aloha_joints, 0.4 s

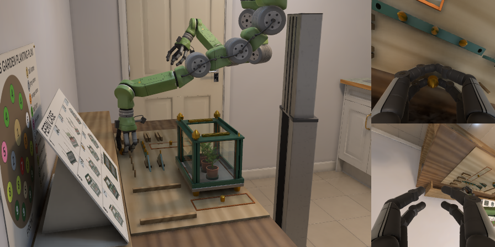R joints 41 -15 83 60 162 150 -29, 499 -350 329, 49 41 -77, -64 77 0, 32, tips 18 -24 146, 18 25 147, -18 24 147, -18 -24 147. L joints 7 46 13 18 25 -89 -37, 664 275 25, 4 2 -100, -56 83 -1, 0, tips 18 8 141, 18 -2 139, -18 -16 145, -18 16 145. Torso joints 843. Base. Camera 374 1716 550, 3 -96 -27, -100 -3 -1
[0.128, 0.809, 0.234, 0.310, 0.444, -1.556, -0.641, 0.00, 0.018, 0.008, 0.141, 0.018, -0.002, 0.139, -0.018, -0.016, 0.145, -0.018, 0.016, 0.145, 0.720, -0.254, 1.456, 1.047, 2.826, 2.621, -0.512, 0.26, 0.018, -0.024, 0.146, 0.018, 0.025, 0.147, -0.018, 0.024, 0.147, -0.018, -0.024, 0.147, 0.843, 0.000, 0.000, 0.000]

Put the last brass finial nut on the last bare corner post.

[0.128, 0.808, 0.235, 0.310, 0.444, -1.557, -0.641, 0.14, 0.018, 0.018, 0.145, 0.018, -0.013, 0.144, -0.018, -0.011, 0.144, -0.018, 0.011, 0.144, 0.720, -0.254, 1.456, 1.047, 2.826, 2.621, -0.512, 0.26, 0.018, -0.024, 0.146, 0.018, 0.025, 0.147, -0.018, 0.024, 0.147, -0.018, -0.025, 0.147, 0.843, 0.000, 0.000, 0.000]
